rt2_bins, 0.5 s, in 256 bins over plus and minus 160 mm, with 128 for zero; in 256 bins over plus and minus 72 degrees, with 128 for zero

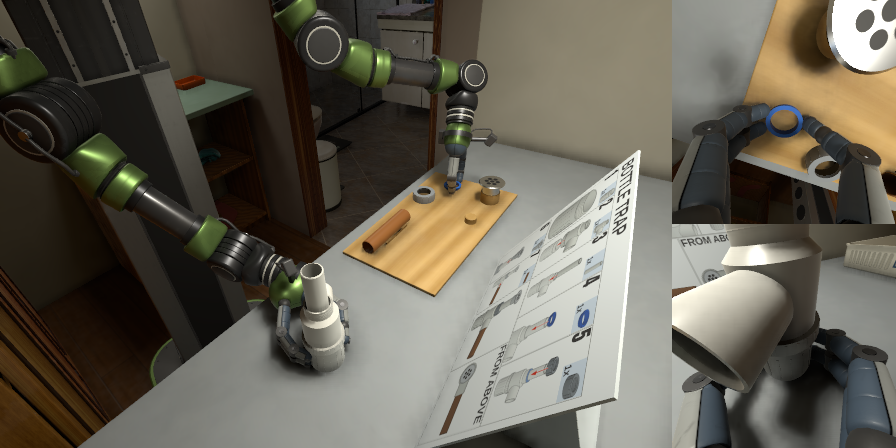R 527 108 25, 95 -9 -30, -10 -99 0, 49, tips 0 -33 145, 12 33 146, -12 34 146. L 316 620 25, 0 0 -100, 58 -81 0, 37, tips 0 29 145, 12 -24 147, -12 -27 147. Base. Camera 890 -50 544, -70 40 -59, 55 83 -10

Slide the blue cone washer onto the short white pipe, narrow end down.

0 128 128 128 128 128 128 185 128 128 128 128 128 128 128 128 128 130 121 142 128 128 128 213 128 125 127 128 127 127 128 130 128 128 128 128
